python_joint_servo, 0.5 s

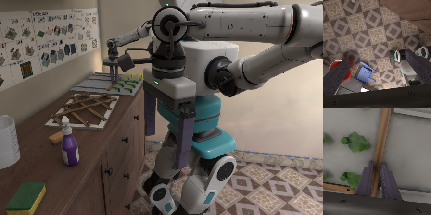R joints 59 120 -90 79 -69 67 -97, 115 -730 23, 0 0 -100, 79 -61 0, 17. L joints -11 124 26 112 125 -88 33, 364 347 238, 0 0 -100, 0 -100 0, 128. Torso joints 337. Base. Camera 592 710 529, -47 -78 -42, -87 50 4
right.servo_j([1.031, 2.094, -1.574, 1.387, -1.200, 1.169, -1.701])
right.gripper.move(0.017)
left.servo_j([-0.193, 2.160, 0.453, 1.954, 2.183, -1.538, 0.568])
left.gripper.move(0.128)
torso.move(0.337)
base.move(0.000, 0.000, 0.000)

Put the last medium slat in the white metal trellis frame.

right.servo_j([1.022, 2.141, -1.465, 1.432, -1.222, 1.263, -1.656])
right.gripper.move(0.000)
left.servo_j([-0.192, 2.160, 0.454, 1.952, 2.185, -1.540, 0.567])
torso.move(0.336)
